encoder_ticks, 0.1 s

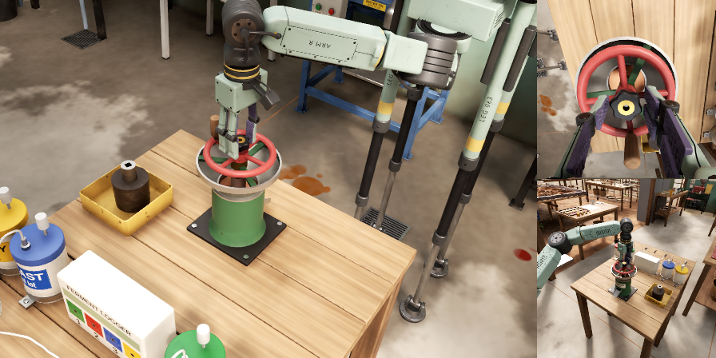R joints -19 118 90 65 64 102 -131, 792 -170 249, 0 1 -100, 99 -13 0, 47. Torso joints 618. Base. Camera 1479 342 902, -63 -41 -66, -58 81 6
1833,3393,3070,2785,2780,3211,557,47,618,0,0,2048

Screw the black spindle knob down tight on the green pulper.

1833,3392,3069,2785,2781,3211,562,7,618,0,0,2048
